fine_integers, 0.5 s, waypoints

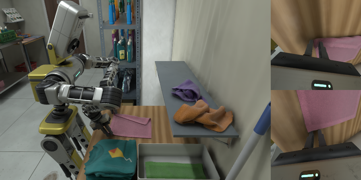R 280 -97 853, 47 0 -88, 88 0 47, 16. L 280 127 855, 24 -11 -96, 87 -42 26, 20. Base. Camera 462 -931 1559, -3 89 -45, 100 3 -1
28006,-9740,85278,19441,19518,4890,1565,27963,12746,85520,24699,15436,2202,1995,0,0,0

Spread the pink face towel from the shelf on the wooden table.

27629,-10161,85361,19477,19560,4774,1566,27703,13249,85556,24804,15435,2112,2595,-1,-1,2
